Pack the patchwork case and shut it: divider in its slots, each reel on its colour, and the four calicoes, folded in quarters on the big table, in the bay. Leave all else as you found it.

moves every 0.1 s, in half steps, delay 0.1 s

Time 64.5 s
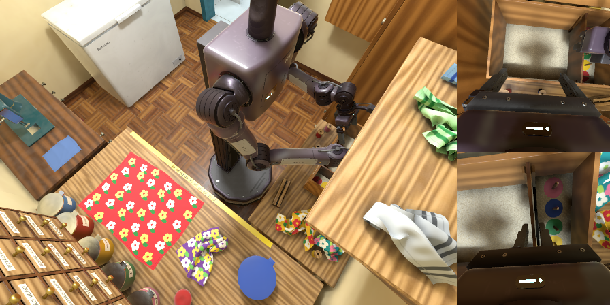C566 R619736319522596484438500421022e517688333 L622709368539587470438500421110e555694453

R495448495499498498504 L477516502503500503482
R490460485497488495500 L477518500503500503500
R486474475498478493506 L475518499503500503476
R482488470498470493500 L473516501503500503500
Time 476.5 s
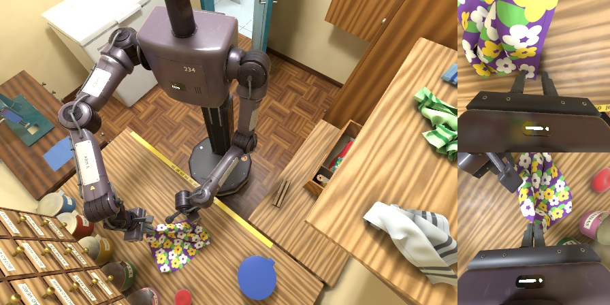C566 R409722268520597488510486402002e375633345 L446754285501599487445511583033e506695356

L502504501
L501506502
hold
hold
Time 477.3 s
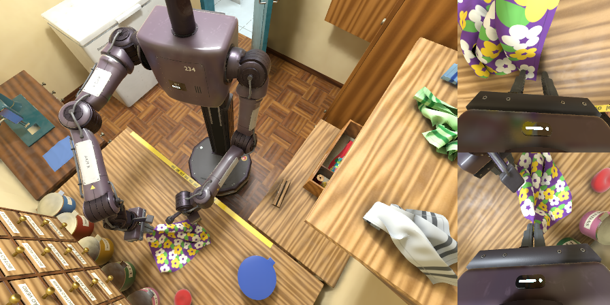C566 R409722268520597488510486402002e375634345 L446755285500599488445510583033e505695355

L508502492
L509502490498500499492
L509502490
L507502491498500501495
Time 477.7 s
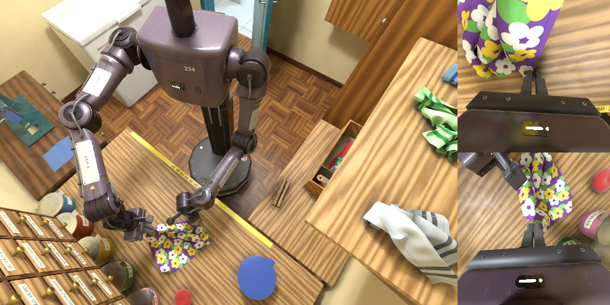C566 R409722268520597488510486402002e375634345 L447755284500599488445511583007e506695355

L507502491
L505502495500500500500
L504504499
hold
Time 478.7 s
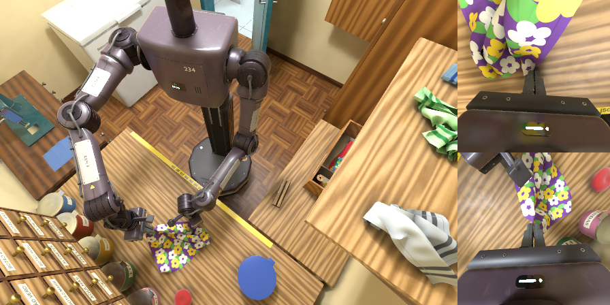C566 R409722268519597487510485402002e374633346 L449755282501599486446512583002e507694354

R507476521487506501500 L512456501485516494500
R508470523485508500500 L513448499482520491500
R508468523483508501500 L515444498480522490500
R508468523483510501500 L517444499480522490500
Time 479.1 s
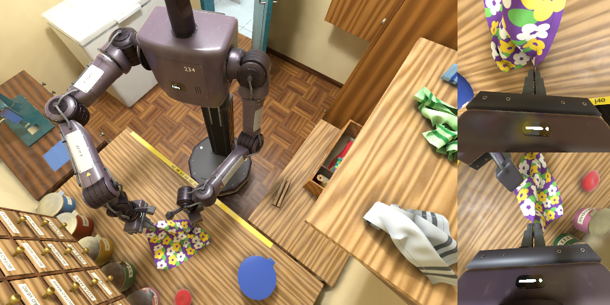C566 R411716272518595476505475403002e364632351 L452745281504596473459526587002e512695355

R508466523483510501500 L519442497482522491500
R508466523483510501500 L518440497481522493500
R508464523481510501500 L517440499480520496500
R507464525481510503500 L518440501480520496500
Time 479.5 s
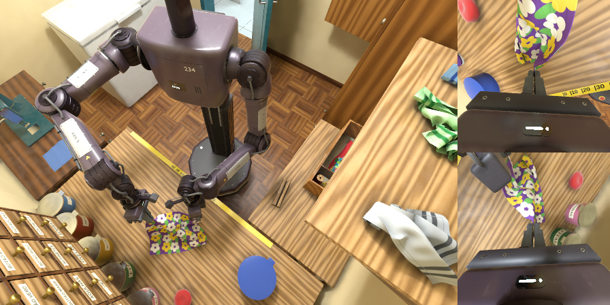C566 R413709277514591462498462408002e355631357 L455732280504591458476541588002e519695355

R509462527481510503500 L518438501480522496500
R509462527481510503500 L518436501480522496500
R509462526481510503500 L518436501480522496500
R507464525481510503500 L518438501480522498500
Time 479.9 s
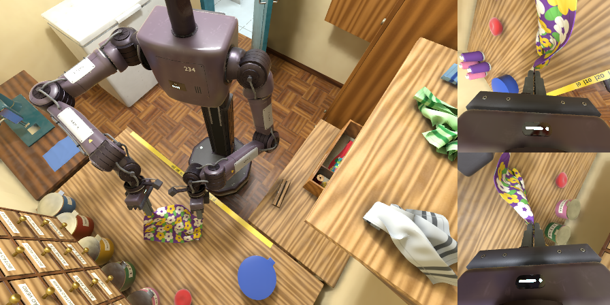C566 R414702282510586449492450414002e349630363 L459720280499584446490553584002e528693355

R506464524481510503500e491488510 L516438501482522499500
R508464523482510503500 L516436501484520499500
R508462523484510504500 L514434502485516500500
R508462523486508504500 L512434501487516501500
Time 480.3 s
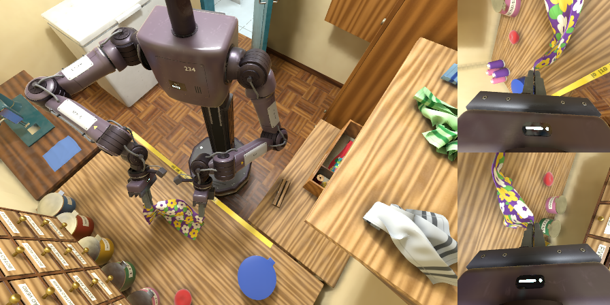C566 R416694287503577437487438423002e347628365 L463706280490576436503565576002e536691356

R506462523487508503500 L510434503489516501500
R504464522487510503500 L512434503489516501500
R504464522486510504500 L512436503487516501500e428526548
R505468520488508505500e520476481 L510442503489514501500e427518544
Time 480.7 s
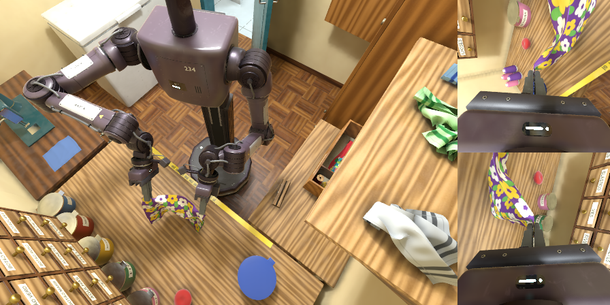C566 R417685292496570428484429432002e348625363 L465690280479569431513572568002e524697365

R506474516491506504500e520470481 L510450503491510502500e419510535
R505482512493506502500e516474486 L510462501491508502500e433502523
R504488509496504501500e513480489 L508476502494506500500e453500514
R501492504498502501500 L504488501e478498504
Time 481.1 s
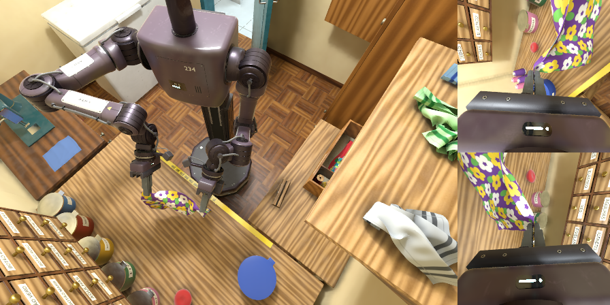C566 R418680295491564424482424438002e352620360 L467681281473564428517576562002e506700375

L501494502e499498498
Le505498495
hold
hold
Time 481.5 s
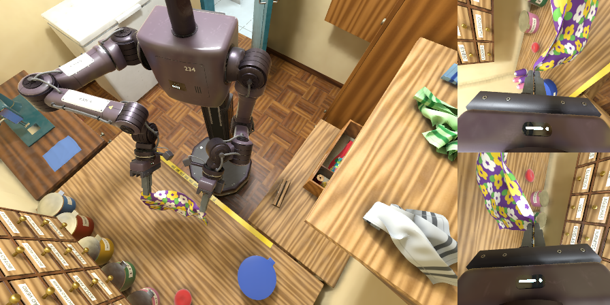C566 R418679295491564424482424438002e353618359 L468680281473564428518577562002e503700376

hold
hold
R499500504
hold
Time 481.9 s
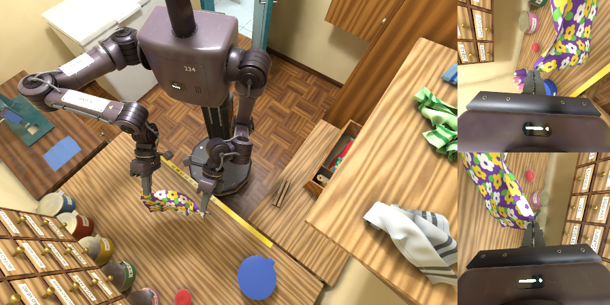C566 R418680295491564424482424438002e353618359 L468680281473564428517577562002e503700376

hold
hold
hold
hold
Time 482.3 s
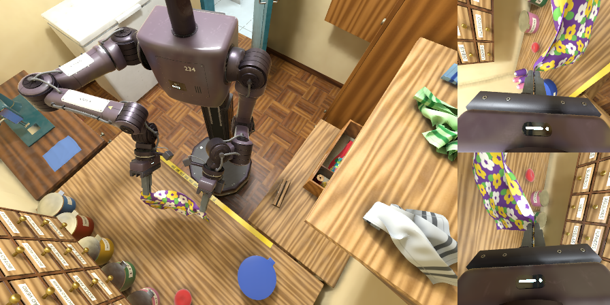C566 R418680295491564424482424438002e353618359 L468680281473564428517577562002e503700376

hold
hold
hold
hold
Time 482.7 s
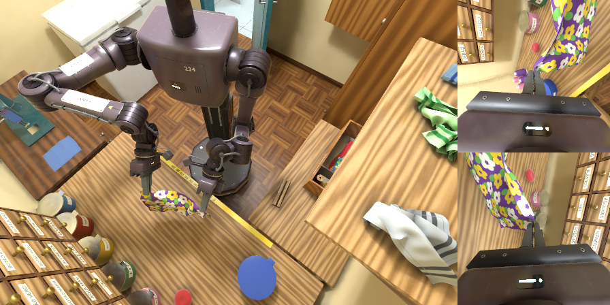C566 R418680295491564424482424438002e353618359 L468680281473564428517577562002e503700376

hold
hold
hold
hold
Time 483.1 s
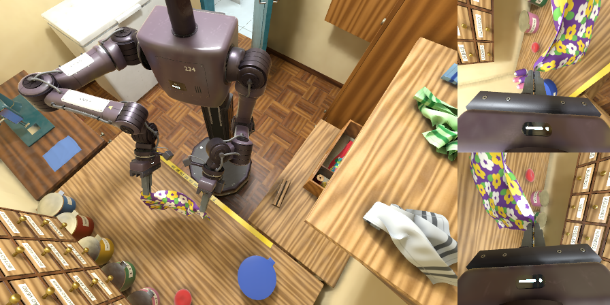C566 R418680295491564424482424438002e353618359 L468680281473564428517577562002e503700376

hold
hold
hold
hold
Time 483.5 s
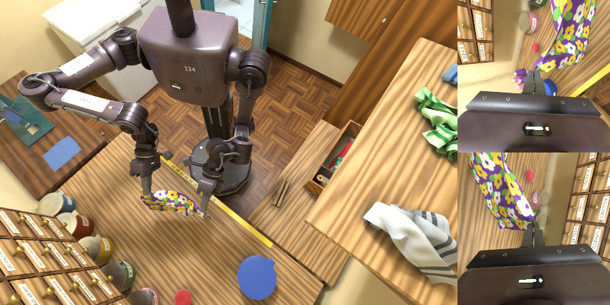C566 R418680295491564424482424438002e353618359 L468680281473564428517577562002e503700376

hold
hold
hold
hold
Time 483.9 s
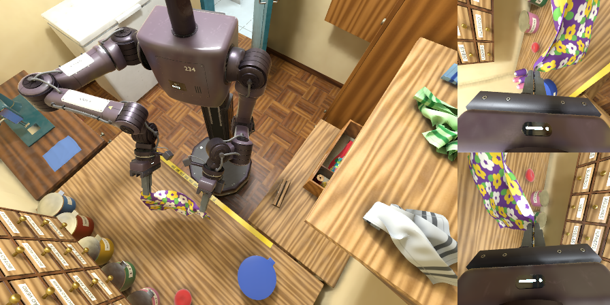C566 R418680295491564424482424438002e353618359 L468680281473564428517577562002e503700376

hold
hold
Le508500500
Le519502505
Le525502507
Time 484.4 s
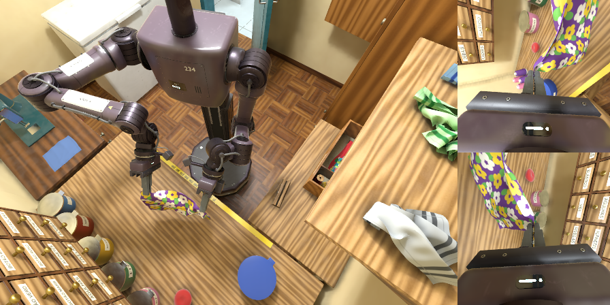C566 R418680295491564424482424438002e353618359 L468680281473564428518577562002e504700376

Le527502508
R503500505 L503500503
R502502509e502492499 L505500505
R500506515e499486502 L507502510502500499500e484500514
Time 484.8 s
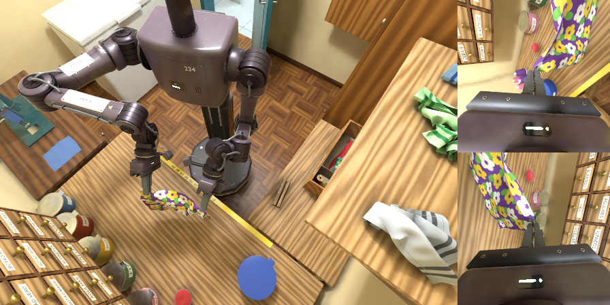C566 R418680295491564424482424438002e353618359 L468680281473564428518576562002e508700379

R499510518502500499500e499488504 L510504515e469496522
R498512520e499488502 L510502517502500499500e473496521
R500512521502500499500e499490502 L512504516502500499500e479496521
R501510517e502490501 L511506513e486496519
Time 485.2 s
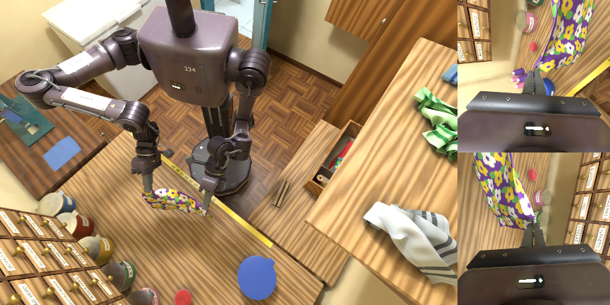C566 R417682298491565425482424437002e354615359 L470681283473566430518575563002e503700383

R501506513e502488501 L507502510e494498513
R502504509e502490501 L505500505502500501500e496498505
R501500504502500501500 L503500503e499498502
Le503500497
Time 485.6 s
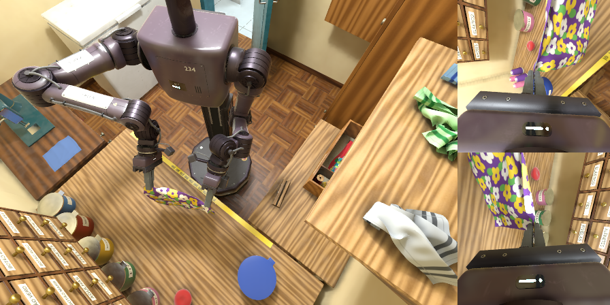C566 R417684301491566425482425436002e354612359 L471682285473567431518574564002e500700387

hold
hold
hold
hold
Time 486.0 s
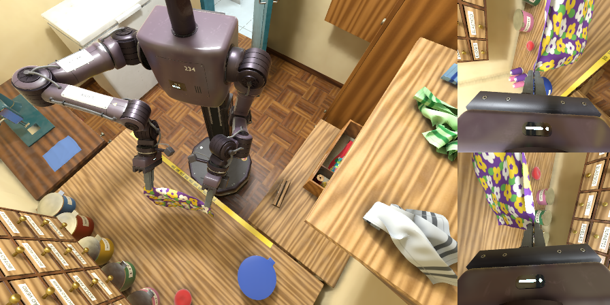C566 R417684301491566426482426436002e354612359 L471682285473567431518574565002e500700387

R501500502498500499500
hold
R501498502
hold
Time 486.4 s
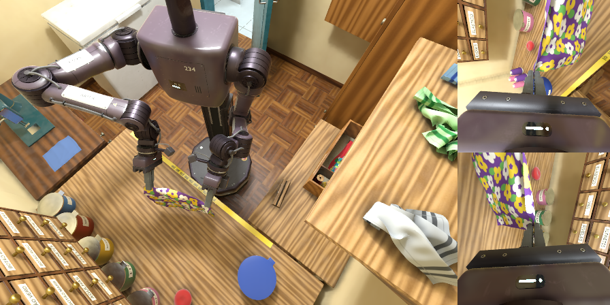C566 R417684301491566425482425436002e354612359 L471682285473567431518574565002e500700387

hold
hold
hold
hold
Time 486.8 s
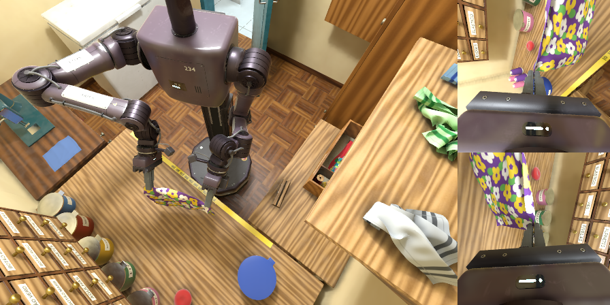C566 R417684301491566425482425436002e354612359 L471682285473567431518574565002e500700387

hold
hold
R501500502
R499506502502500499500 L500506500501500498500
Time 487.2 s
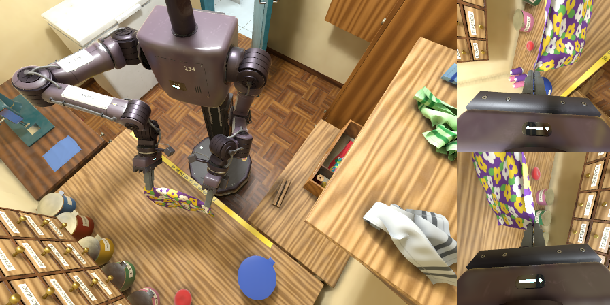C566 R417684301491566425482425436002e354612359 L471682285473567431518574565002e500700387

R498514499505500497500 L501514498503500497500
R499522496507500498500 L502522494507502498500
R496528491509500498500 L500526492509502498500
R492532483509500496500 L496530484509500496500
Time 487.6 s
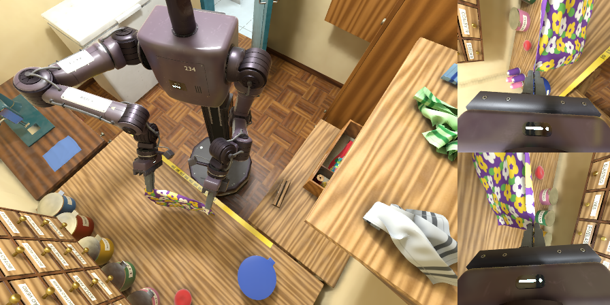C566 R417688300492569428481429433002e353614360 L471686284473570434520571567002e500700387

R493532475507500496500 L495532474507498496500
R491532466507500496500 L493532465507500498500
R490530462507500498500 L492530462509500498500
R489528464507500498500e504506493 L488528461509500498500
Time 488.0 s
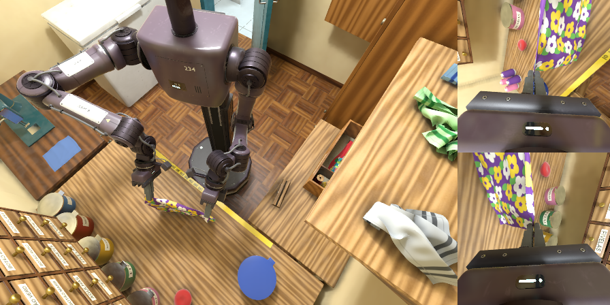C566 R414696293494574433479434428002e351618361 L470694277475575438521566572002e503700380

R489526464507500498500e507506490 L489528464507500498500
R491526464507500498500 L491526466505500497500
R490528468507500498500 L491528466505500497500
R490528468507500498500 L491530466507500498500
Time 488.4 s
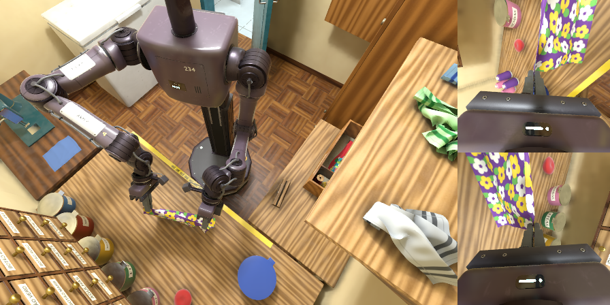C566 R412702284495578438478438425002e352621360 L467700268477579443522562575002e506699371

R491528466505500497500 L491528466506500500500
R491530466505500497500 L490528468506500500500
R490530468507500498500 L490530468505500497500
R491528466507500498500 L491530466505500497500
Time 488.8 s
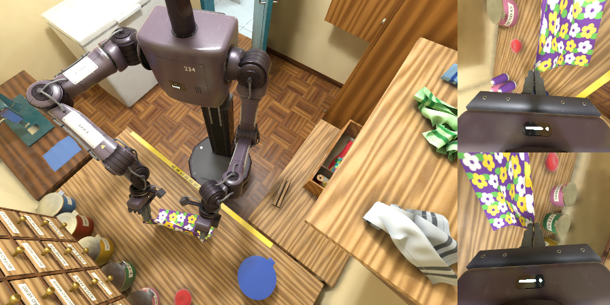C566 R410709276496581441477442422002e354624358 L465707260478582447523557579002e508698363

R491528466504500499500 L493528467507500498500
R490530468504500499500 L490528468506502500500
R490530470507500498500e526510480 L490530468504502499500
R490530468 L490530468504500499500
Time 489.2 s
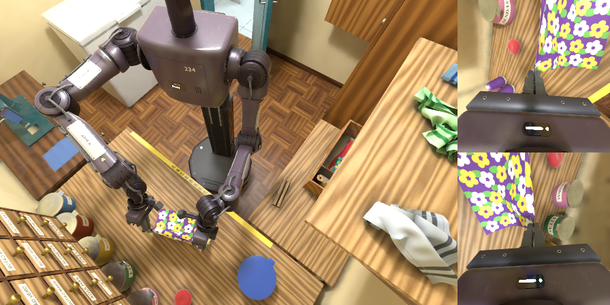C566 R407717268497584446477447419002e358628355 L462715252479584451524553581002e510695355

R491528466502502499500 L490530468
R490530468504502499500 L490530468502500499500
R490532470504500499500 L492530469504500499500
R490532470502500499500 L490530468504500499500
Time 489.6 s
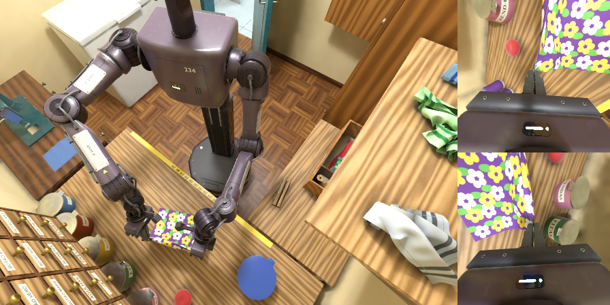C566 R405724260498586448476450417002e364631351 L460722244480586453524551583002e511692348

R490530470502500499500 L490530470502500499500
R491526473502500499500 L493526475502500499500
R493522479502500499500 L493520479502500499500
R496514486502500501500 L496514486
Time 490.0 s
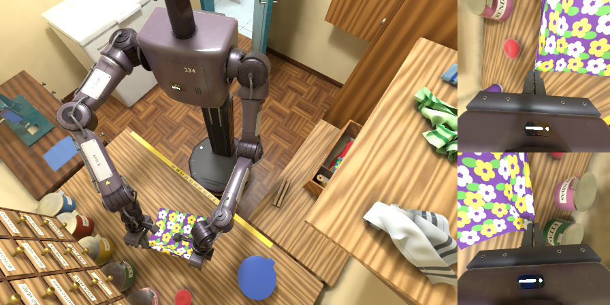C566 R403731253499587450475452416002e370636348 L458729237480588456525548584002e510688341

R496510493502500501500 L496508491
hold
R499498502 L499498502
hold
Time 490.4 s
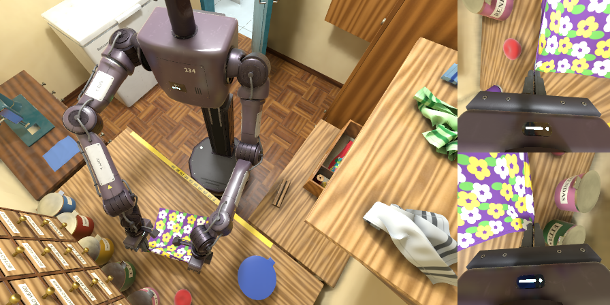C566 R403733251499587451475453415002e374638346 L458731235481588456525548584002e509686338

hold
L501498502502500501500
hold
R500498506 L500498508
R501498513 L502500515
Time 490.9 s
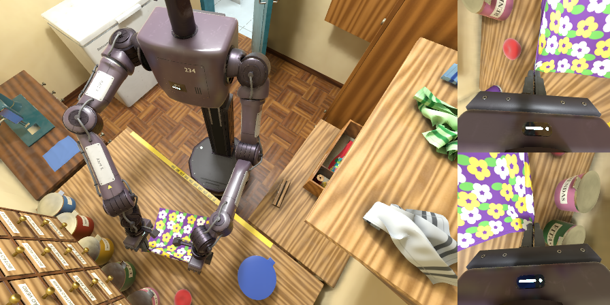C566 R403733251499587451475453415002e374638346 L458731235480588457525547585002e509686338

R502500523 L505502526498500499500
R503500532498498501500 L507502535498498499500
R506502539 L508506544498498501500
R505504541498498499500e478496512 L509508548498498501500
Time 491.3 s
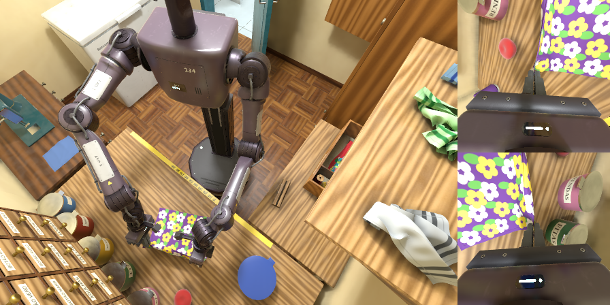C566 R404733256499587450476452416002e370638348 L459732241481588456524548584002e511689343

R506506543498498499500e480496511 L509510550498498501500
R507508541498498501500 L509512550498498501500
R506514543498496501500 L509516548498498501500
R506516543496496501500 L510518546498496501500
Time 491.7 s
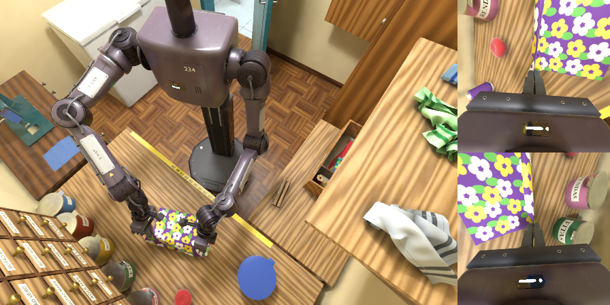C566 R405735265499586449478450416002e365637351 L461734252480586453522550584002e517694352

R507518541496498501500 L510518546496496501500
R505520541496498501500 L509520548496498501500
R505522541496498501500 L509522548496498501500
R506522539496498501500 L510522546496498501500
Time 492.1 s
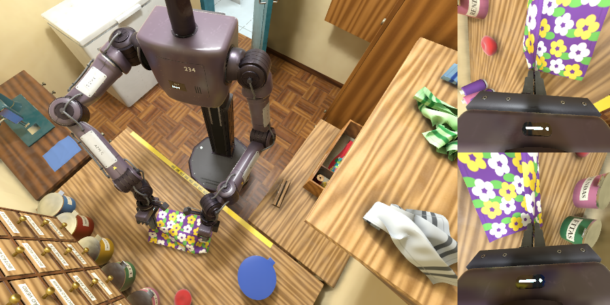C566 R406740274500584446480447418002e360639355 L463739262481585450520553583002e525696361

R504520537496498501500e492506508 L508524544496498501500e531500530
R505522535496496501500 L506526543496498501500
R504520530494496500500 L508524540496498501500
R503520528496498501500 L507520533496496501500
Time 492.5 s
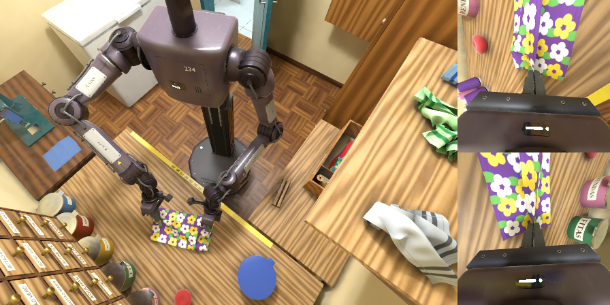C566 R407745281500582443482444419002e357641357 L464745271481583447518556581002e534696368

R500516523496498501500 L505516526496498501500
R500510515 L503512519
R501504511 L503506513498498499500
R500502506499500502500
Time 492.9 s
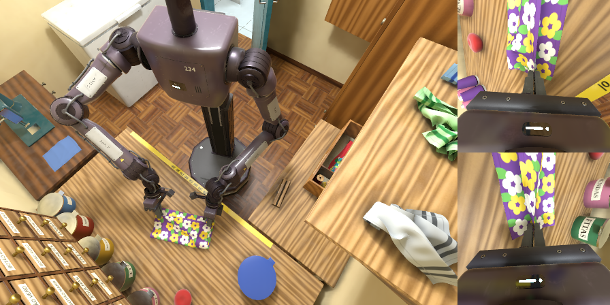C566 R408748285501581441483442421002e356643359 L465748276481581445517558580002e539694371

L501498502500500500500
hold
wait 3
R498498501
hold
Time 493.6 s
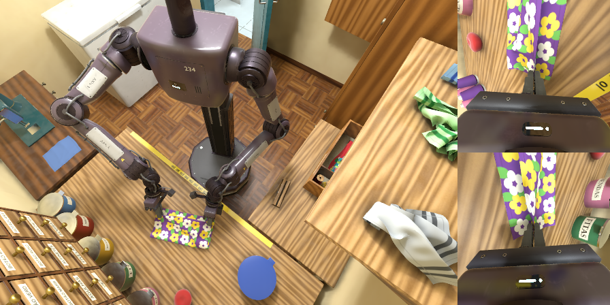C566 R408748286500580441484441421002e356643359 L465748277481581445516558580002e540694371

hold
R499498502
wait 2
R501500504 L501502504
R502504509 L502506509
R502510515498498499500 L504510516498498499500
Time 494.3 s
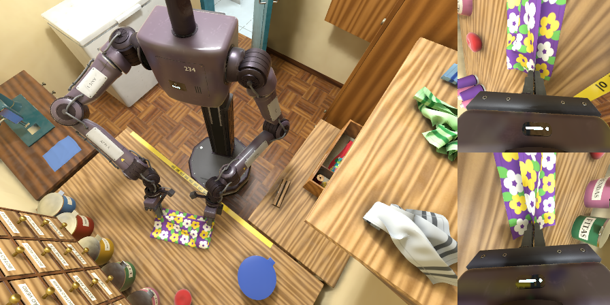C566 R408748286500580441484441421002e356643359 L465748277481581445516558580002e540694371

R501512519 L503512519496498501500
R501512519498500501500 L503514519
R501512517498500501500 L503514518
R503510513 L504510514498500499500
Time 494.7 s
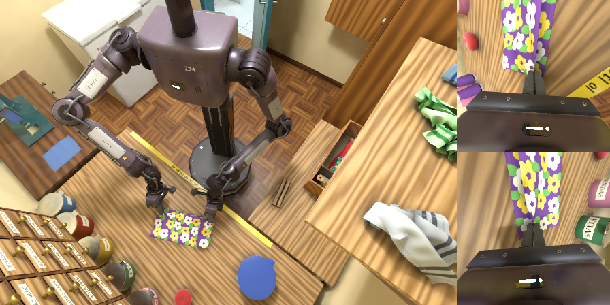C566 R408751289501580440484440421002e355644360 L466752281482580443515560579002e542693372

R502506509 L504506509
R500502506 L501502504
hold
hold
